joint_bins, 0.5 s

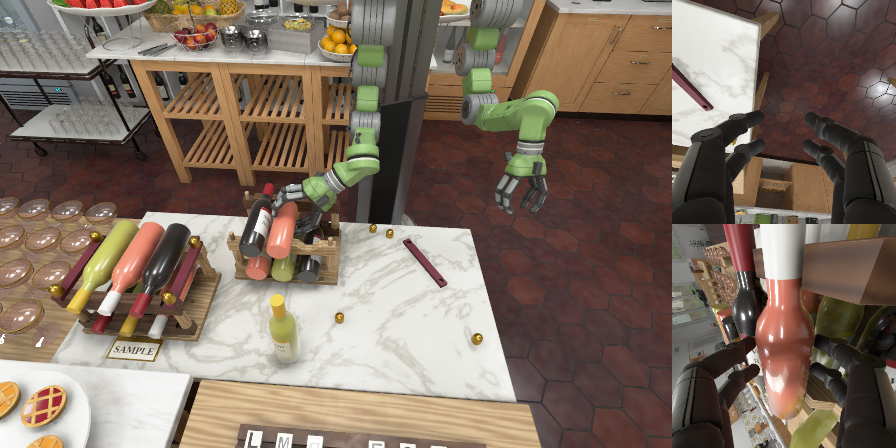R joints 27 -24 45 92 97 105 37, 346 -547 167, -8 -81 -58, 25 55 -80, 61, tips 18 -38 146, 18 39 146, -18 39 146, -18 -38 146. L joints -17 -12 52 84 136 126 51, 533 58 164, 38 -11 -92, 22 98 -3, 44, tips 18 30 146, 18 -30 146, -18 -30 147, -18 31 147. Torso joints 741. Base. Camera 979 -653 809, -64 25 -73, 36 93 0

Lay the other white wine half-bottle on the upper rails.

126 128 129 128 126 130 127 127 128 128 128 128 128 128 128 127 129 128 128 128 128 128 128 128 128 128 128 88 128 128 128 128 128 128 128 128 128 128 128 128 128 128 128 128
